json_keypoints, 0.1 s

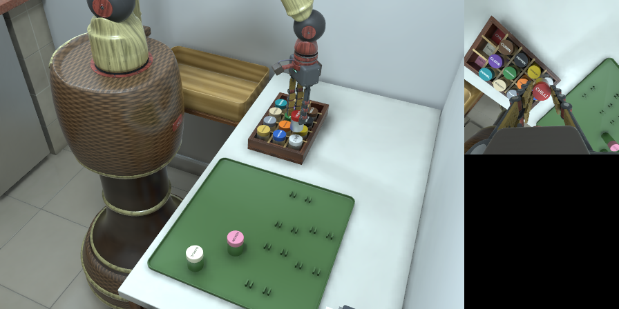R 561 91 887, 0 -1 -100, 66 -75 1, 39. Camera 763 -1010 1702, -26 70 -66, 94 35 0
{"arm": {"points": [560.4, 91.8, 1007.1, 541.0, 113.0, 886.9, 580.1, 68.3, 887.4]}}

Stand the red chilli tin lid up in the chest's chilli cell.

{"arm": {"points": [566.3, 146.1, 1007.4, 548.3, 167.1, 887.3, 585.0, 125.3, 887.4]}}
